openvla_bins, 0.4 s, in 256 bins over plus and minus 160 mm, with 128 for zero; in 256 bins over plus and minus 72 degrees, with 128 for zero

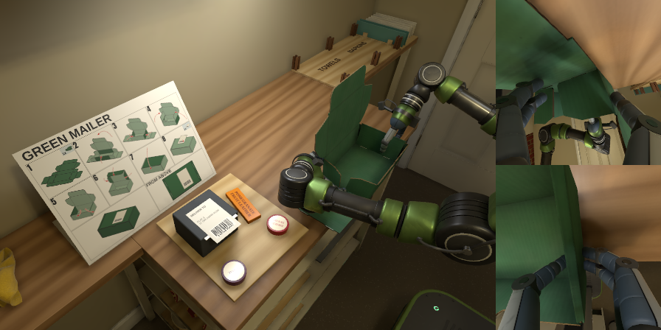R 447 -61 1077, -17 74 65, 66 -41 63, 16, tips 0 -20 144, 12 12 144, -12 13 145. L 239 32 965, 69 16 71, -31 -82 49, 97, tips 0 58 145, 12 -59 147, -12 -55 147. Base. Camera 720, 1 -73 -68

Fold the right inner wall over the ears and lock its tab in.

127 128 128 126 127 129 2 128 128 128 128 128 128 128 128 128 128 128 128 128 128 128 196 128 128 128 128 128 128 128 128 128 128 128 128
